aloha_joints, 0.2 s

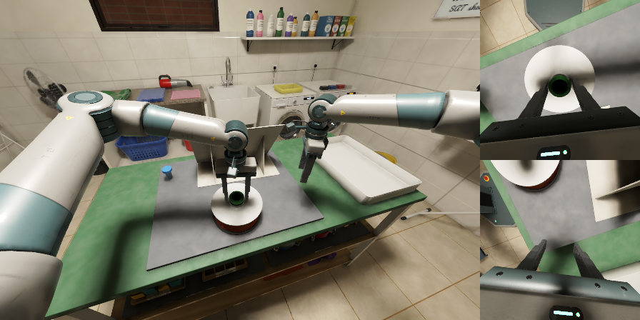R joints 108 35 -111 95 -76 79 -26, 640 -200 160, 0 0 -100, 99 -13 0, 70. L joints 101 23 -104 109 -84 77 93, 541 54 109, 0 0 -100, -15 99 0, 65. Torso joints 696. Base. Camera 143 7 594, 79 7 -61, 9 -100 0
[1.762, 0.406, -1.822, 1.908, -1.462, 1.348, 1.623, 0.50, 1.891, 0.607, -1.930, 1.663, -1.325, 1.380, -0.456, 0.55, 0.696, 0.000, 0.000, 0.000]

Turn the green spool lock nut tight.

[1.762, 0.406, -1.822, 1.908, -1.461, 1.349, 1.621, 0.19, 1.891, 0.607, -1.930, 1.664, -1.325, 1.380, -0.456, 0.55, 0.696, 0.000, 0.000, 0.000]
